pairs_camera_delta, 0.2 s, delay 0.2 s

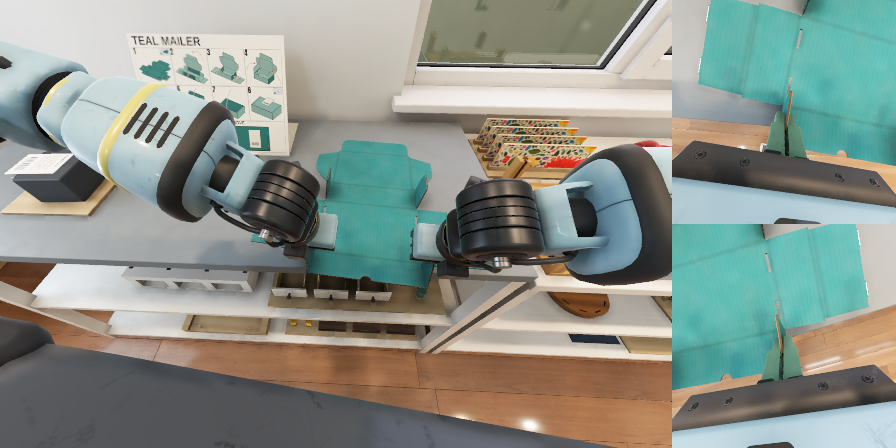R 176 62 446, 6 30 95, 99 10 -10, 2. L -50 38 467, 5 30 95, 99 12 -9, 2. Base. Head 9 52. Camera 452, 0 -62 -78

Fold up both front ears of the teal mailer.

R: position x=-1 y=-13 z=+6 rotation rx=-17.6 ry=-2.0 rz=+2.3 grip=-2 | L: position x=+0 y=-13 z=+4 rotation rx=-17.7 ry=-1.5 rz=+1.1 grip=-2
